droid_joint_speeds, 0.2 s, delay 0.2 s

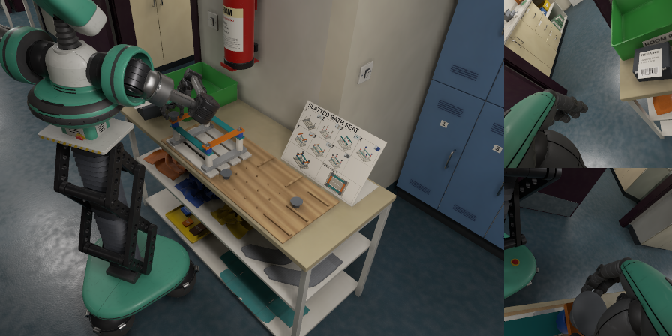R joints 40 37 -55 86 88 -78 -81, 400 -102 171, 1 0 -100, -40 91 -1, 47, tips 15 16 124, 23 78 125, 6 77 125, -10 41 66, -21 39 59. L joints 28 121 -54 138 59 -27 54, 329 378 331, 0 0 -100, -100 -1 0, 96, tips 15 12 123, 21 -106 124, 4 -106 125, -13 -107 122, -28 -104 102. Torso joints 420. Base. Camera -978 -984 1220, 72 26 -65, 35 -94 2

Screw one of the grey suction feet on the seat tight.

[0.03, -0.03, -0.01, -0.04, 0.00, -0.09, -0.12, 0.51, 0.000, 0.000, 0.000, 0.000, 0.000, 0.000, 0.000, 0.000, 0.000, 0.000, 0.000, 0.000, 0.000, 0.000, 0.000, 0.01, 0.00, 0.00, 0.02, -0.01, -0.01, 0.02, 0.00, 0.000, 0.000, 0.000, 0.000, 0.000, 0.000, 0.000, 0.000, 0.000, 0.000, 0.000, 0.000, 0.000, 0.000, 0.000, 0.000, 0.000, 0.000, 0.00]
